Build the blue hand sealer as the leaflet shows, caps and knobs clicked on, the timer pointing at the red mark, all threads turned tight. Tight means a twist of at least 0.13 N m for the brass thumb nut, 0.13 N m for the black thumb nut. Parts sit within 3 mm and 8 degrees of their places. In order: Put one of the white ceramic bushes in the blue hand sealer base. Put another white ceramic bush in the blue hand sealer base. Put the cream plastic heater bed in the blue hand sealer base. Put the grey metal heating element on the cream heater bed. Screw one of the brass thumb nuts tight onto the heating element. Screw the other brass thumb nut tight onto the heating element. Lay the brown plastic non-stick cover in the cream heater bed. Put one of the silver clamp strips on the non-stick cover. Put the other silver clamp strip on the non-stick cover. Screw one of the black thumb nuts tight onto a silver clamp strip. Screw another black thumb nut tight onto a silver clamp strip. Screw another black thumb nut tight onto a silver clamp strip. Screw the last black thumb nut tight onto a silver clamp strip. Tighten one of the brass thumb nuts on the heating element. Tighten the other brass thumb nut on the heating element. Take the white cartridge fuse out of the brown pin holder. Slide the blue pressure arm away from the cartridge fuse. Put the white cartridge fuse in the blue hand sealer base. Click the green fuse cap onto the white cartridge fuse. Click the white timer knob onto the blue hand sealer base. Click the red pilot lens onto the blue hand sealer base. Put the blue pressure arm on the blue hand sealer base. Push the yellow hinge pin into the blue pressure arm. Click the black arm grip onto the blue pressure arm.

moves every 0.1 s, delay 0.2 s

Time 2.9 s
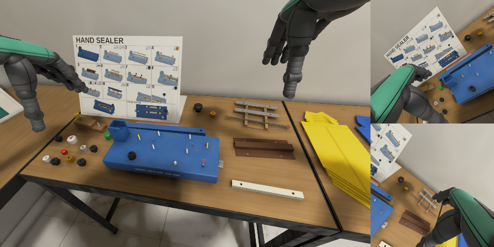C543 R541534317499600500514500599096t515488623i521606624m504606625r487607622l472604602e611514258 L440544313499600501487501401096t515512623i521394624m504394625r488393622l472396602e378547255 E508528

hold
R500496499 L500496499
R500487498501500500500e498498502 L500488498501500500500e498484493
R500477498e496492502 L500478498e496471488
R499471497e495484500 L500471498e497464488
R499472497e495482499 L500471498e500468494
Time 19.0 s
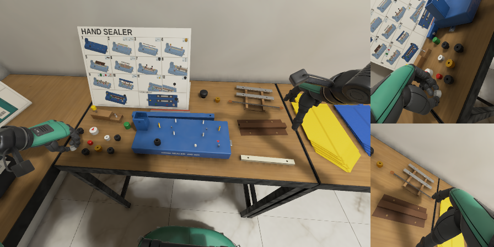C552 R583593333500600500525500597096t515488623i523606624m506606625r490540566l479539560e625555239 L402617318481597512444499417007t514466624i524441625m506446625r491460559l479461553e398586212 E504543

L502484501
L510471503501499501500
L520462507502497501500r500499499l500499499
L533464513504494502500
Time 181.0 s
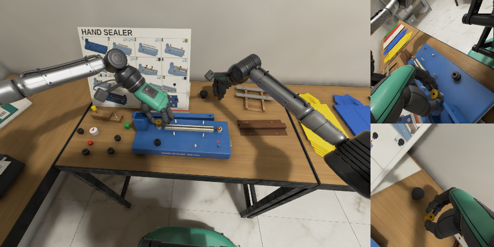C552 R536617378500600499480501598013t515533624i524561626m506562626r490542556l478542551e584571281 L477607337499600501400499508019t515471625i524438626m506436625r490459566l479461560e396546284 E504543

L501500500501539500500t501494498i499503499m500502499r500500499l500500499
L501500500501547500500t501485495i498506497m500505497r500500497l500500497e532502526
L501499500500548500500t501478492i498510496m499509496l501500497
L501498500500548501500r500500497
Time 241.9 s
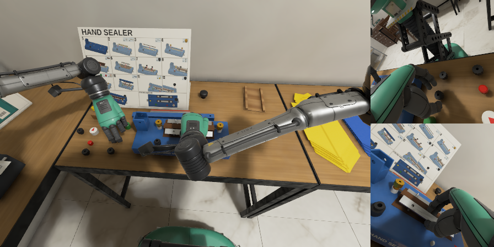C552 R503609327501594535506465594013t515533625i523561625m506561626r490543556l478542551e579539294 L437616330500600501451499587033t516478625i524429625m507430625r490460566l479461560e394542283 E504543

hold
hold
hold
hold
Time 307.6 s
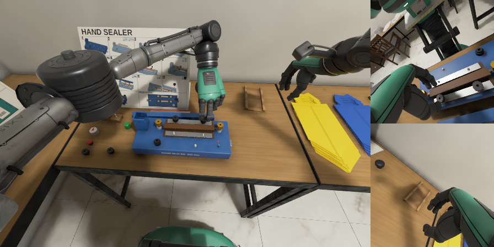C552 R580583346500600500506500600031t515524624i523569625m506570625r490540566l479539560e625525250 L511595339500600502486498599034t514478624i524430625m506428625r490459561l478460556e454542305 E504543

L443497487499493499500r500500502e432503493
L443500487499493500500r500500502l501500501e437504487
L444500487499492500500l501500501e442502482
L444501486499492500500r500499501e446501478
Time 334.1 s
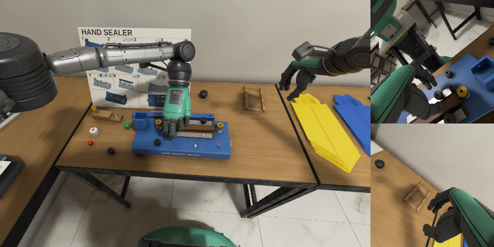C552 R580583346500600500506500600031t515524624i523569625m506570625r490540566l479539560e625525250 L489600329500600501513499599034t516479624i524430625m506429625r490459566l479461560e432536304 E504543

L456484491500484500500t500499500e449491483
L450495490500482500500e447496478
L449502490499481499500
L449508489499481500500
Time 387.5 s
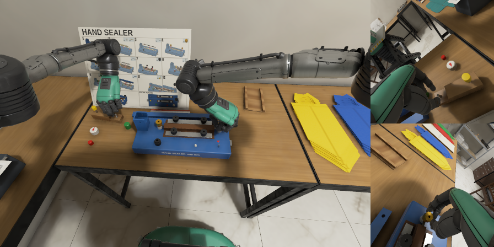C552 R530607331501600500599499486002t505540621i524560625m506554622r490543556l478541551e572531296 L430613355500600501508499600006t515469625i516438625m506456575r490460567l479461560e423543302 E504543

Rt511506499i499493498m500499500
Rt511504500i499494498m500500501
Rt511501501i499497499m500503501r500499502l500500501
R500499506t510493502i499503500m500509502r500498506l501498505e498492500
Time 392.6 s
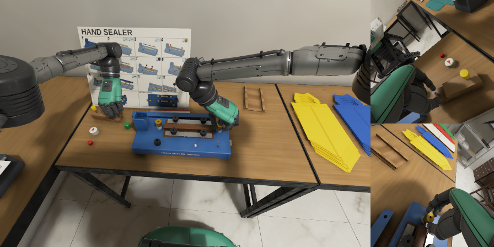C552 R530606332501600500599499486016t507531623i525563625m506561624r489543556l478541551e572530296 L430616355500600500508500600006t515469625i516438625m506456575r490460567l479461560e426545302 E504543

R500477506500498500500t507493500m501507501r500499506l501498505e498480498
R501474512500494500500t504496500i499502500r500499504l501499504e497480498
R502480524500489500500t502500501
R503492533500484500500r501498503l501499503
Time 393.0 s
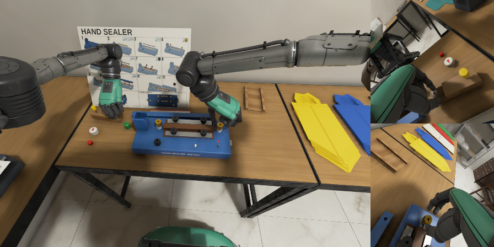C552 R531598335500600501599500489032t515523624i524569625m506569625r490541561l478539555e571522295 L430616355500600500508500600006t515469625i516438625m506456575r490460567l479461560e426545302 E504543

R504498539500482500500
R504500540501482500500r500499503
R504500540501482500500l500500501
R503501539501482500500r500501501l500500501
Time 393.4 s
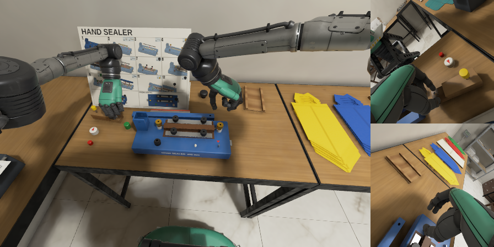C552 R532596348500600500600500510031t515524625i524570625m507570625r491539564l479538558e569522295 L430616354500600500508500600006t515469625i516438625m506456575r490460567l479461560e426545301 E504543

R503504536501483500500r500501501
R503508531501485500500r500501501l500501501
R502512519501491500500
R501513507501496500500
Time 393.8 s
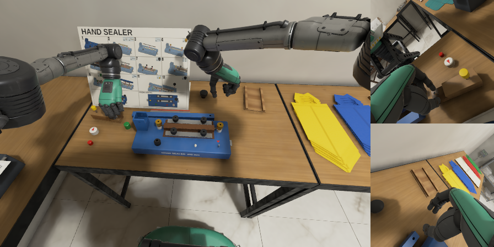C552 R533597363500600500594500534031t515524625i524570625m507570625r490540565l479538559e566525296 L430616354500600500508500600006t515469625i516438625m506456575r490460567l479461560e426545302 E504543

R500509501
hold
hold
hold
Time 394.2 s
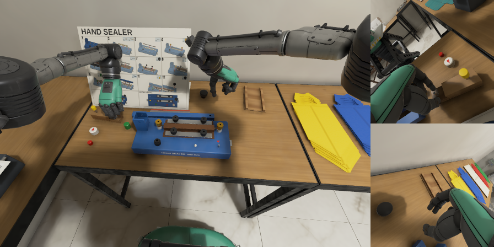C552 R534601367500600501592499539031t515524625i524570625m507570625r490540566l479539559e565527297 L430616354500600500508500600006t515469625i516438625m506456575r490460567l479461560e426545301 E504543

hold
hold
L500499499
hold
L500499499
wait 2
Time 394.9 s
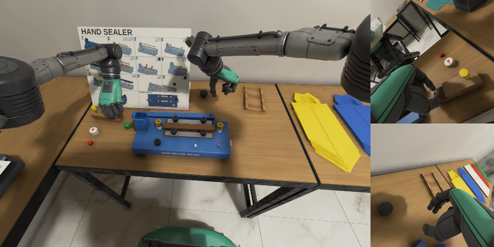C552 R534601367500600501592499539031t515524625i524570625m507570625r490540566l479539559e565527297 L430616354500600500508500600006t515469625i516438625m506456575r490460567l479461560e425544301 E504543

L499500500501500500500t500496500i500503500
Lt500494500i500505500
Lt500494500
L500500500500499500500t500494500i501505500
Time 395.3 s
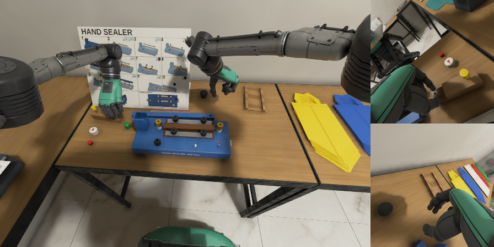C552 R534601367500600501592499539031t515524625i524570625m507570625r490540566l479539559e565527297 L430616354500600501508499600004t515467625i516439626m506456575r490460567l479461560e424544301 E504543

Lt500495500i501505500
Lt500499499i500502499
Lt500495498i500505498m500500499r500500499l500500499
Lt501490496i501509496m500500497r500500497l500500497
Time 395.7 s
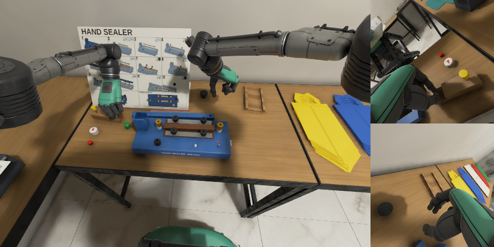C552 R534601367500600501592499539031t515524625i524570625m507570625r490540566l479539559e565527297 L430616354500600501507499600000t515462625i516443626m506456575r490460567l479461560e424544301 E504543

L500498500t501488496i502511496
L500496500m500500497r500500497l501500497
L500492500m500500497r500500497
L500489499m500500497r500500497l501499498
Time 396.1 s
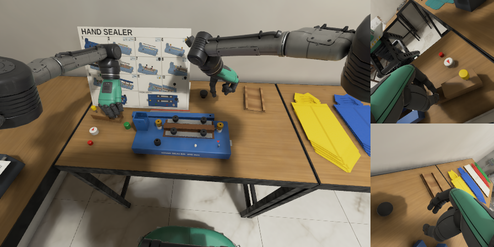C552 R534601367500600501592499539031t515524625i524570625m507570625r490540566l479539559e565527297 L430616354500600501507499600000t515461624i516445625m506456572r490460564l479461557e424544301 E504543

L500488499m500500497r500500497l500500498
L500489499
L500493500t502489496m500500497r500499497l500500498
hold
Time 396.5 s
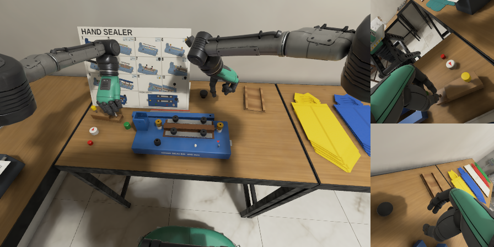C552 R534601367500600501592499539031t515524625i524570625m507570625r490540566l479539559e565527297 L430612354500600501507499600000t515461624i516445625m506456568r490460560l479460554e422542301 E504543

Lm500500497r500499498l500499498
Lt501493498i501507498m500500497r500499498
Lt500497499i500503499m500499498l500499499
Lt500495498i500504498r499499499
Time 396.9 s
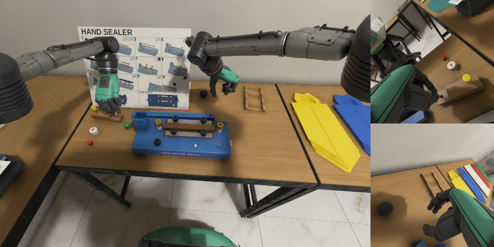C552 R534601367500600501592499539031t515524625i524570625m507570625r490540566l479539559e565527297 L430611354500600501507499600000t516458623i517447624m506456565r490459558l478460552e422541301 E504543

Lt500499501i500502501m500501510r500501509l501502508
hold
Li500503500
R500500499 Lt500495498i501506498l500500501
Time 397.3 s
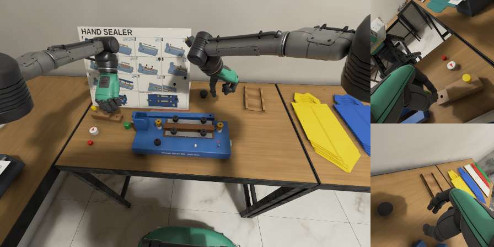C552 R534601367500600501592499539031t515524625i524570625m507570625r490540566l479539559e565527297 L430611354500600501507499600000t515459624i516446626m506457569r490459562l479461556e422542301 E504543

R499500498499497501500 Lt500494498i501506498m500500498r500500498l500499498
R499500498499496501500 Lm500500497r500500497l500500497
Lm500500497l500500497
Lm500500497r500500497l500499498
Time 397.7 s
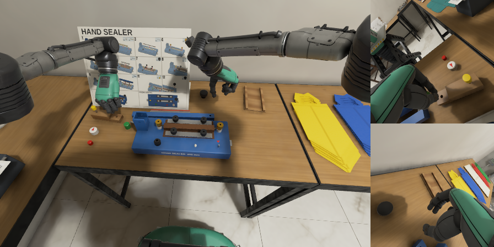C552 R533602366500600500591500541031t515524625i524570625m507570625r490540566l479539559e567527296 L430611354500600501507499600000t515459624i516448626m506457573r490459564l479461558e422542301 E504543

R500500500500499500500
R499500499500497500500 Lm500500498
R498500497499494501500 Lt501495498r500499499l501500499
R496501495498489502500
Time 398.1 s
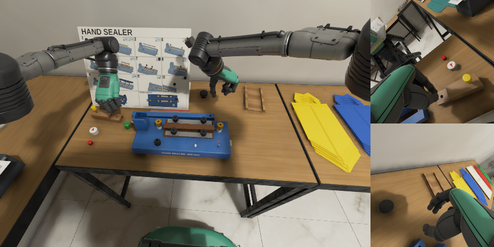C552 R533602366499600500590501543031t515524625i524570625m507570625r490540566l479539559e567527296 L430611354500600501507499600000t515459625i516448626m506457569r490459561l478460556e422542301 E504543

R494502494498485503500 Li501504498
R494503493498482503500 Li501504499
R494503493497481503500 Lt500496499
R493503493497481503500
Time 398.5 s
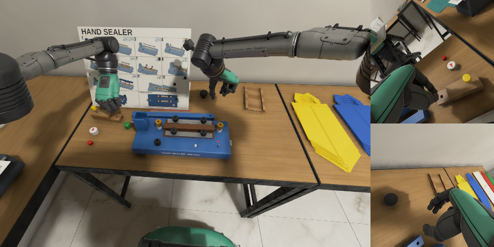C552 R531602364497600497581504558031t515524625i524570625m507570625r490540566l479539559e572526295 L430611354500600501507499600000t515459624i517448625m506457568r491459560l479460555e422542301 E504543

R493502493497481503500e513496496
R493502493497481503500e512496496
R493502493497481503500e512498496 Lt501495498
R493503493496481502500e511500496
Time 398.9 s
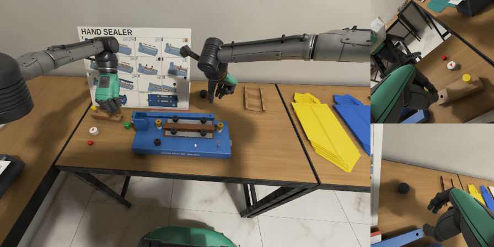C552 R528604361494599491562510578031t515524625i524570625m507570625r490540566l479539559e578524294 L430611354500600501507499600000t515459624i517448626m506457568r491459560l479460555e422542301 E504543

R494503493496481502500
R493503493496482502500
R493503493496482502500 Lt500496499
R492503493496481502500 Li500503499
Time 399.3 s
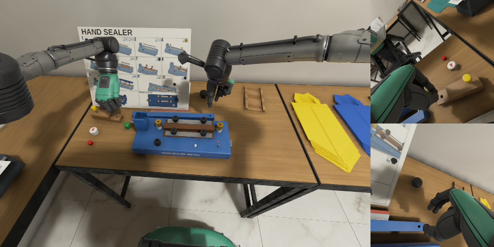C552 R525605358495599484539516591031t515524625i524570625m507570625r490540566l479539559e582525292 L430611354500600501507499600000t515459624i517448626m506457568r491459560l479460555e422542301 E504543

R493505494497482502500
R494511494497484501500 Li501503499
R495516495497488501500e499506501
R497517498
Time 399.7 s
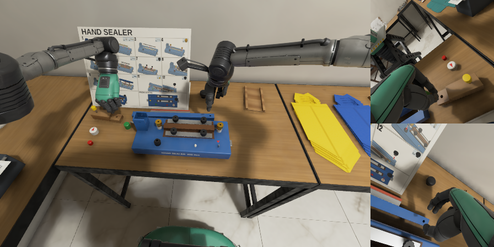C552 R523607355498598478514522597031t515524625i524570625m507570625r490540566l479539559e585527292 L430611354500600501507499600000t515459624i517448626m506457568r491459560l479460555e422542301 E504543

R499513500500498500500 Lt500496498
R500507499
hold
Li500503499
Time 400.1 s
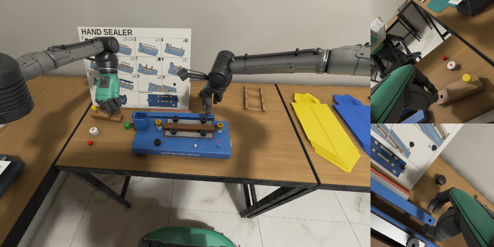C552 R522614354499597476505524597031t515524625i524570625m507570625r490540566l479539559e584529292 L430611354500600501507499600000t515459624i517448626m506457568r491459560l479460555e422542301 E504543

R500500500
R500501500
R500503499
R500505499500501500500
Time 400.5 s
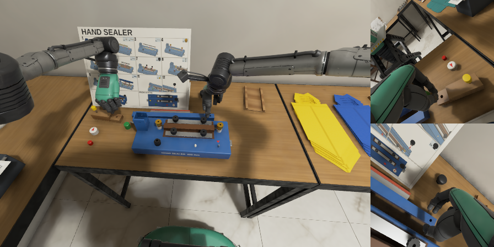C552 R522614354499597476505524597031t515524625i524570625m507570625r490540566l479539559e584530292 L430611354500600501507499600000t515459624i517448626m506457568r491459560l479460555e422542301 E504543

R500507499
R500509499
R500510500
R500509500t500505500i500497501m500497501
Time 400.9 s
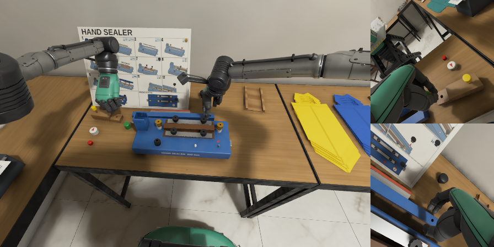C552 R522617354499597476506524597031t515524625i524570625m507570625r490540566l479539559e583531293 L430611354500600501507499600000t515459624i517448626m506457568r491459560l479460555e422542301 E504543

R500507500t500506500m500496501
R500505499i500495500m500495500
Rt500505500i500493500m500494500
Rt500500499i500493500m500499500
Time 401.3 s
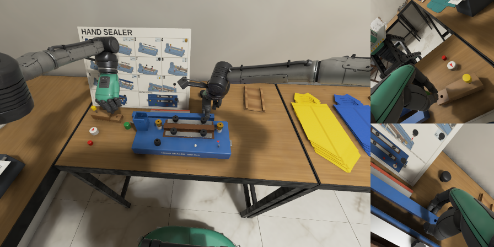C552 R522620354499597476506524597022t515529625i524566626m507565625r490540566l479539559e583533293 L430611354500600501507499600000t515459624i517448626m506457568r491459560l479460555e422542301 E504543

Rt500502499i500499499m500499499
Rt501509497i499498498m500497498r500500499l500500499 Lt501497499
Rt501516496i499496498m499495498r500500497l501500497
Rt501516496i499494498m499494498 Lt500497499
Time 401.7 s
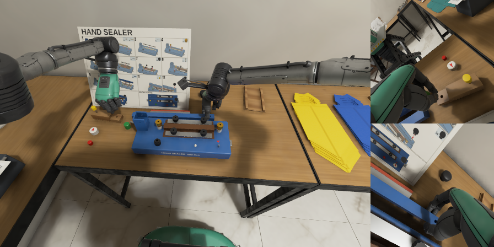C552 R522620354499597476506524597020t515529624i524564625m507564625r490540566l479539559e583533293 L430611354500600501507499600000t515459624i517448626m506457568r491459560l479460555e422542301 E504543

Rt501514496i499493498r500500497l501501497
Rm500493497r500500497
Rl500500498
Rr500500497l500500498
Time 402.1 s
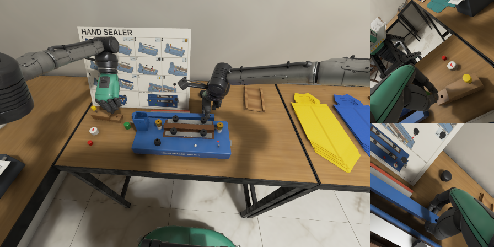C552 R522620354499597476506524597018t515531624i523564625m506564625r490540562l479540556e583533293 L430611354500600501507499600000t515460624i517448626m506457568r491459560l479460555e422542301 E504543

R502500500
R507499500r500501497l500501498
R515499499
R525498499e518495492
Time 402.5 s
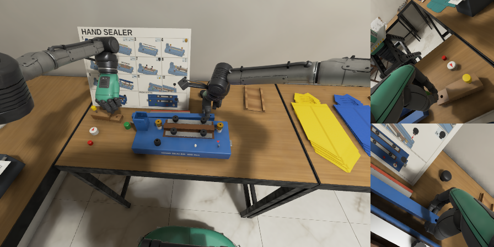C552 R523620354499597476506524597018t515531624i523564625m506564625r490541558l479541553e584533292 L430611354500600501507499600000t515460624i517448626m506457568r491459560l479460555e422542301 E504543

R532498499r499501499l500501498e521495490
R534499498e523496488
R534499498e523497487
R534499497r500501499e522499487
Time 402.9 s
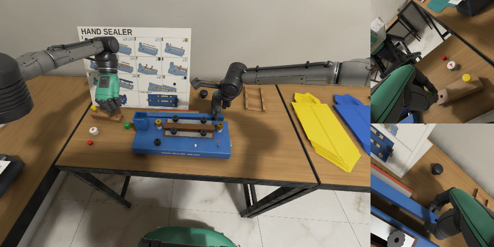C552 R534620353499597476506524597018t515531624i523564625m506564625r490541557l478542551e592531289 L430611354500600501507499600000t515460624i517448626m506457568r491459560l479460555e422541301 E504543

R535499498e521498486
R535499498e519497486
R535499498
R534499498
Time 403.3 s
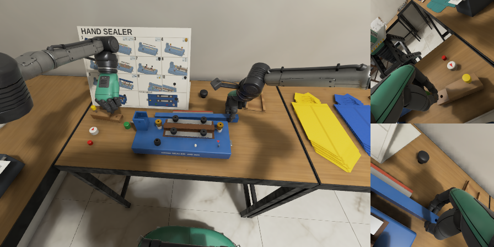C552 R549620352499597476506524597018t515531624i523564625m506564625r490542556l478542551e600531283 L430611354500600501507499600000t515460624i517448626m506457568r491459560l479460555e422541301 E504543

R534499498
R534499498
R534499499
R533500499e513498486
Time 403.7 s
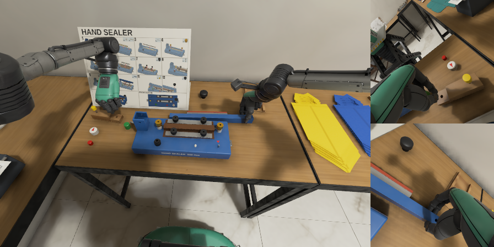C552 R563620352499597476506524597018t515531624i523564625m506564625r490542556l478542551e608531277 L430611354500600501507499600000t515460624i517448626m506457568r491459560l479460555e422542301 E504543

R529500498
R523500498500500500500
R515500499t501508498i500496499m500496498
Rt500501500i500499500m500499500
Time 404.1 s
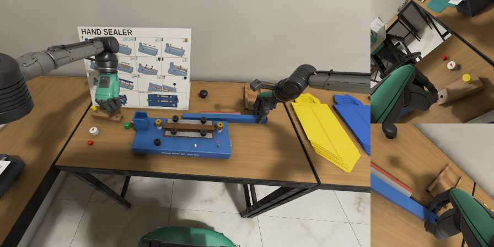C552 R576620351499597476506524597018t515531624i523564625m506564625r490542556l478542551e612531272 L430611354500600501507499600000t515460624i517448626m506457568r491459560l479460555e422542301 E504543

Rt500499500i500501500m500501500
Rt500499500i500502500m500502500
R500500500t500499500i500503500m500502500
Rt500498500i500503500m500503500
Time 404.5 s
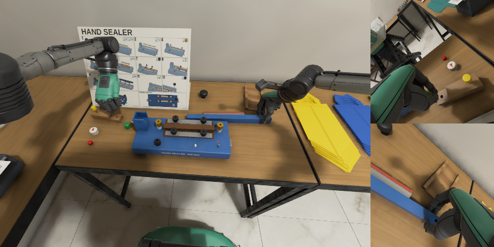C552 R577620351499597476506524597022t515528624i524565625m507565625r490542556l478542551e613531271 L430611354500600501507499600000t515460624i517448626m506457568r491459560l479460555e422542301 E504543

R500497500t500492500i500507500m500507500r500499502l500499502
R500491499t500489500i500510500m500510500r500499504l500499503
R500481499501500500500l501497504
R500471500505500500500r500499506l501499505
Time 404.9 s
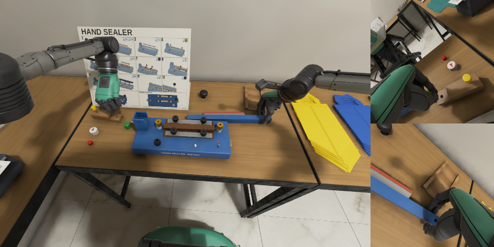C552 R577619351499597476506524597036t515521624i524573625m507573625r490541558l478541552e613531271 L430611354500600501507499600000t515460624i517448626m506457568r491459560l479460555e422542301 E504543

R499465499510500500500t500498500m500502500
R499464499514500499500r500499504l500500503e514489478
R499469499515499499500r500500502e513492478
R500478500511499499500r500500502l500500502
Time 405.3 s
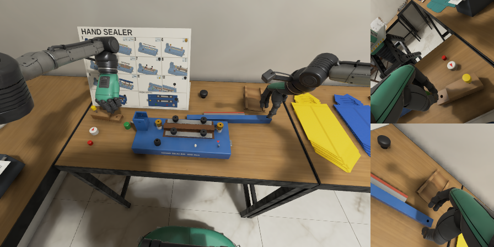C552 R577606351499599488506512599045t515517624i524577625m507577625r490540564l479540557e618527264 L430611354500600501507499600000t515460624i517448626m506457568r491459560l479460555e422542301 E504543

R500487500507500500500
R500494500
hold
hold
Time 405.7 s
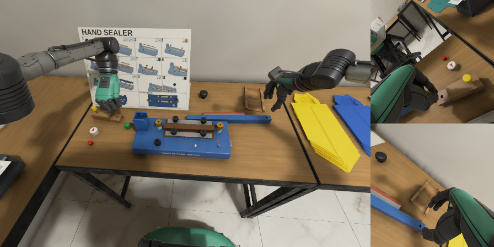C552 R577600352500600500506500600046t515517624i524577625m507578625r490540566l478540559e621527259 L430611354500600501507499600000t515460624i517448626m506457568r491459560l479460555e422542301 E504543

L500492500
L500485500500499500500t500496499
L502481499500493500500
L503484499500488500500
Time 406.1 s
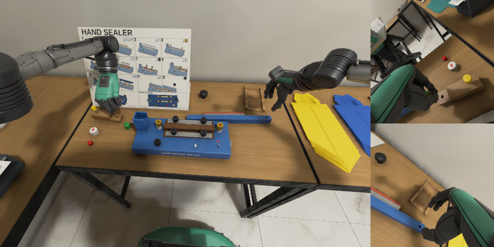C552 R577600352500600500505500600046t515517624i524577625m507578625r490540566l478540559e621527259 L430608355500600501506499600000t515460624i517448626m506457568r491459560l479460555e421540301 E504543

L503490499500483500500
L504497499500481500500
L504501498500480500500
L504501498500481500500
